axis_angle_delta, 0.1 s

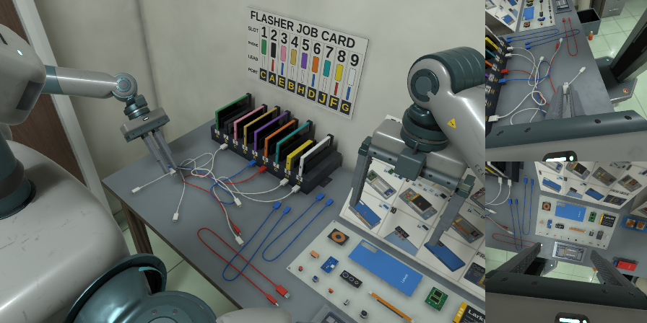R 490 -324 288, 0 0 -100, 0 -100 0, 128. L 475 280 85, -7 -66 -75, -99 10 1, 15. Base. Camera 12 -391 756, 59 50 -64, 64 -77 -1

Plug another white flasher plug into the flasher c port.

right position: 0.0 0.0 0.0; rotation: 0.13 -0.99 -0.02 0.1
left position: 1.3 -0.4 0.2; rotation: -0.01 -0.01 1.00 12.6; gripper: 0.0
base: 0.0 0.0 0.0
